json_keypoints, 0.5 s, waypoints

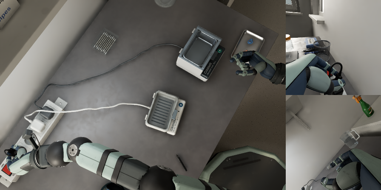R 489 156 192, -6 100 7, 98 7 -16, 18, tips 13 18 104, 13 61 105, 5 36 62, -8 34 55. L 400 867 107, 62 50 -61, 67 -74 7, 6, tips 15 -24 105, 13 -47 106, 6 -38 53, -8 -36 47. Camera 258 506 1037, 24 -7 -97, -23 -97 1
{"right": {"points": [497.1, 36.6, 183.7, 470.9, 154.7, 195.0, 507.9, 157.5, 188.9], "thumb": [12.8, 18.4, 104.1], "index": [13.0, 60.7, 105.2], "middle": [5.5, 36.3, 62.2], "ring": [-8.3, 33.8, 55.4]}, "left": {"points": [325.7, 807.3, 180.8, 408.4, 857.3, 108.4, 391.2, 876.3, 106.5], "thumb": [15.2, -24.3, 104.6], "index": [13.4, -47.0, 105.7], "middle": [5.7, -38.0, 52.6], "ring": [-8.3, -35.6, 46.9]}}

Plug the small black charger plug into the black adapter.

{"right": {"points": [497.1, 36.7, 183.5, 470.9, 154.8, 194.8, 507.9, 157.6, 188.7], "thumb": [12.7, 18.5, 104.1], "index": [12.8, 61.5, 104.9], "middle": [5.5, 36.4, 62.4], "ring": [-8.3, 34.0, 55.8]}, "left": {"points": [321.9, 805.9, 179.2, 402.7, 858.0, 106.7, 389.4, 872.8, 105.3], "thumb": [13.8, -37.3, 101.2], "index": [15.7, -34.8, 101.2], "middle": [5.7, -38.0, 52.4], "ring": [-8.2, -35.7, 46.8]}}
